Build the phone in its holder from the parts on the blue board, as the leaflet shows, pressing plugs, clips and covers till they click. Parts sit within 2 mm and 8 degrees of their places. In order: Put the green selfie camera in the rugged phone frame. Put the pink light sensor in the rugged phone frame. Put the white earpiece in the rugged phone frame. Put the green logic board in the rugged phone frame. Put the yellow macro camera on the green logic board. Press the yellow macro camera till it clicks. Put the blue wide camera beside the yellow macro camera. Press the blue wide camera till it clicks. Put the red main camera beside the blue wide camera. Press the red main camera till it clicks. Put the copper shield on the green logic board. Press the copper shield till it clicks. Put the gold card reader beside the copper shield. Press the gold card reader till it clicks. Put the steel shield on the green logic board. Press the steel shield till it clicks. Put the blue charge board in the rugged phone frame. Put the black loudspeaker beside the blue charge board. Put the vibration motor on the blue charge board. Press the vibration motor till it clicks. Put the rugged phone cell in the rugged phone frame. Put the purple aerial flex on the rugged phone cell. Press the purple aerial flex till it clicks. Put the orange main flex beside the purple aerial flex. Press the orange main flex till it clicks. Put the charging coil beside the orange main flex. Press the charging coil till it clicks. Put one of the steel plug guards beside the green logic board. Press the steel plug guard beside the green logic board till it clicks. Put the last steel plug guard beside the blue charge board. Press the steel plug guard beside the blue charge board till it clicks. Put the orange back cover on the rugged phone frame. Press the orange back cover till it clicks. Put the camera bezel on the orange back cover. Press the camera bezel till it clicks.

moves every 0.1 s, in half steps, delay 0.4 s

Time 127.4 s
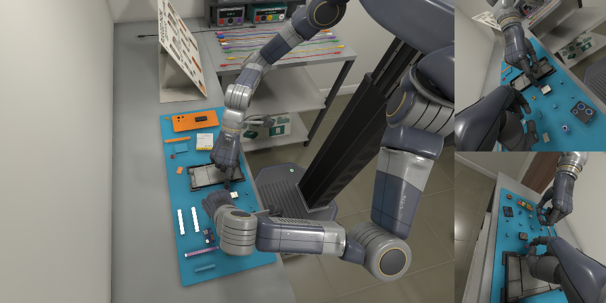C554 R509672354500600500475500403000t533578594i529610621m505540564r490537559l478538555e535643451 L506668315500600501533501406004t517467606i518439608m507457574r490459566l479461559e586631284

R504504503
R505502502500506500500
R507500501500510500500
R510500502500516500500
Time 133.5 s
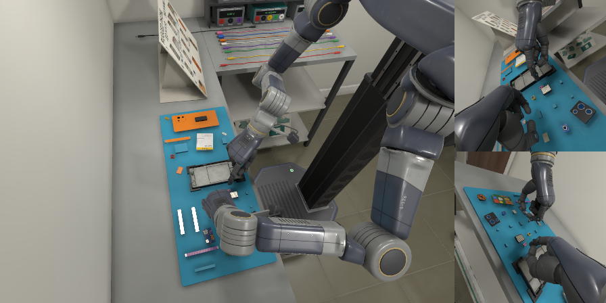C554 R520668353500600500426500432000t533578594i529610621m505540564r490537559l478538555e546650443 L506668315500600501533501406004t517467606i518439608m507457574r490459566l479461559e586631284

R467486583506476495500 L505500515498468501500
R463486589508474494500 L505500515500464500500e528518516
R461486590508472494500 L505502515500464500500
R461486590509472496500 L505502515500464500500
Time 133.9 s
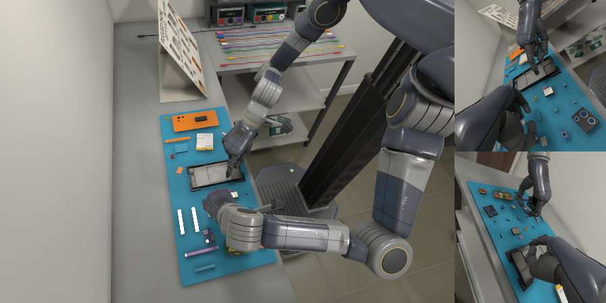C554 R516667364503600503434504425000t533578594i529610621m505540564r490537559l478538555e549650450 L507668317500600500547500412007t517469606i518437608m507457574r490459566l479461559e590634286

R461486590509472496500e481480547 L504502518500464500500
R462488587509474496500e476474547 L505502515500464500500
R465488579507476497500 L505502515498462501500
R469488568507478497500 L506502517498462501500
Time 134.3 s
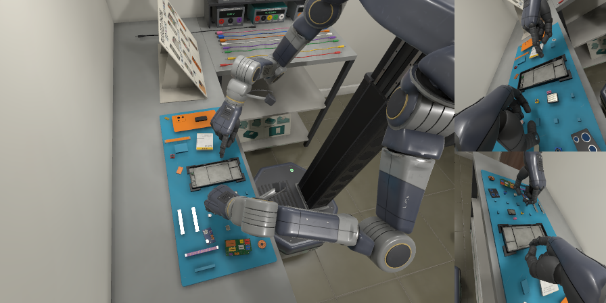C554 R507664383505599509451511413000t533578594i529610621m505540564r490537559l478538555e551649459 L507669320500600500569500427007t517469606i518437608m507457574r490459566l479461559e596638290

R477492553507482497500 L506502517500464500500
R485494538504488500500 L505502515500464500500
R492498520503494501500 L505502515500464500500e512520539
L508502516500464500500
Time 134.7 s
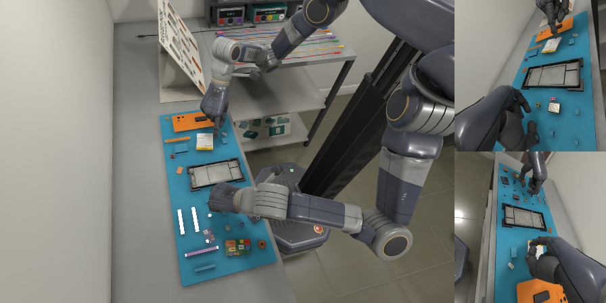C554 R500661399506599515466516407000t533578594i529610621m505540564r490537559l478538555e548645466 L508669323500600500585500447007t517469606i518437608m507457574r490459566l479461559e600643296

L507502514500464500500
R503498501500500500500 L505502515500464500500
R503498501 L506502517498464501500
L508502516497464499500
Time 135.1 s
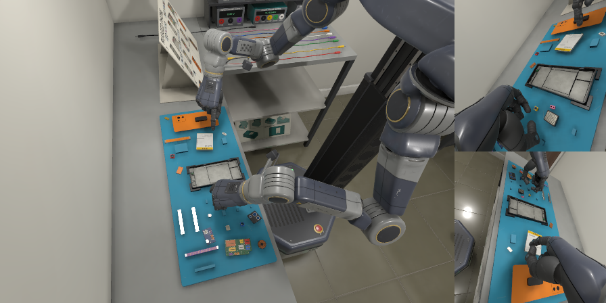C554 R497661406505598518474519405000t533578594i529610621m505540564r490537559l478538555e545642470 L509670327500600500597500475007t517469606i518437608m507457574r490459566l479461559e604649308

L507502514499462498500
L507504514500462500500e499510545
L508504516500464500500e499506530
L507504514500464500500e495502513
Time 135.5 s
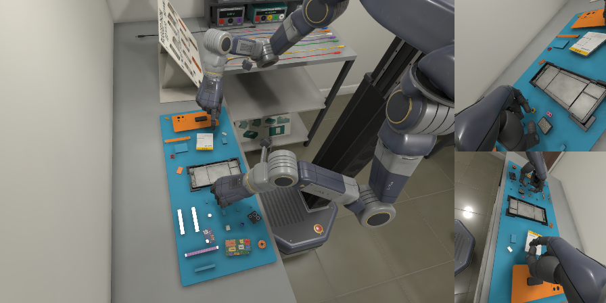C554 R497661406505598518474519405000t533578594i529610621m505540564r490537559l478538555e545642470 L510671330499600500600501499007t517469606i518437608m507457574r490459566l479461559e606652317

L507504514498468501500e491500504
L506504513500472500500e488500503
L505502511500476500500e488500503
L503502507500482500500e491500504
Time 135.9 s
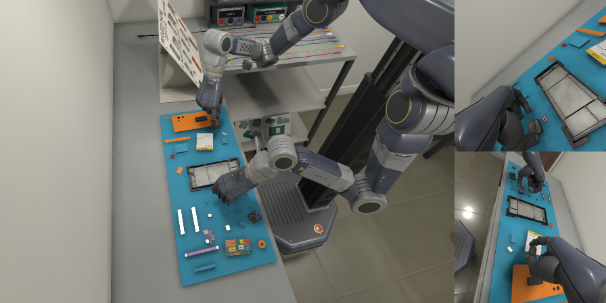C554 R497661406505598518474519405000t533578594i529610621m505540564r490537559l478538555e545642470 L511671333500600500596500527007t517469606i518437608m507457574r490459566l479461559e606654327

hold
hold
hold
hold
